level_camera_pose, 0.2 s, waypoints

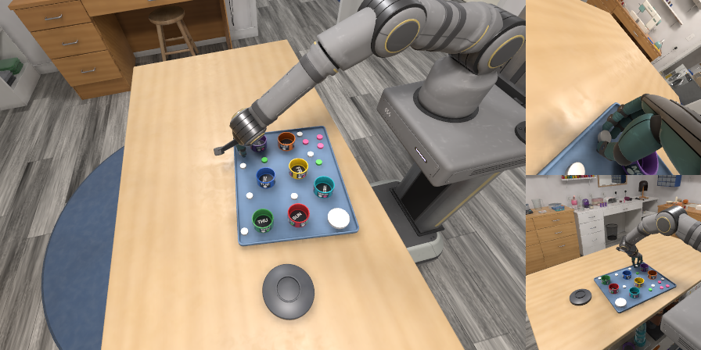R -97 586 517, 0 100 -1, -27 1 96, 13, tips 13 25 104, 20 52 105, 5 51 104. Base. Camera 606, -5 81 59, 100 6 0
R476646379500600499473501596013t500500500i500500500m500500500 B500500500

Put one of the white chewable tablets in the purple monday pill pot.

R478639380500600499467501594010t500502500i500498500
